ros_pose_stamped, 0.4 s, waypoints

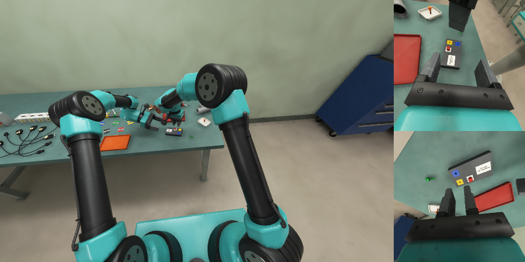R 645 51 107, 2 -1 -100, 43 90 0, 22. L 661 169 94, -21 -90 -37, -97 23 1, 73. Camera 48 -9 698, 65 -7 -75, -11 -99 0
right_pose: {position: {x: 0.6446, y: 0.0515, z: 0.1068}, orientation: {x: 0.221, y: 0.975, z: -0.003, w: 0.013}}
right_gripper: {position: 0.0216}
left_pose: {position: {x: 0.6606, y: 0.1691, z: 0.0938}, orientation: {x: 0.517, y: -0.647, z: 0.347, w: 0.441}}
left_gripper: {position: 0.0733}

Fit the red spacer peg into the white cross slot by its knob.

right_pose: {position: {x: 0.6298, y: 0.0304, z: 0.1561}, orientation: {x: 0.220, y: 0.975, z: -0.004, w: 0.014}}
left_pose: {position: {x: 0.6539, y: 0.1987, z: 0.1331}, orientation: {x: 0.516, y: -0.650, z: 0.344, w: 0.439}}
left_gripper: {position: 0.0742}
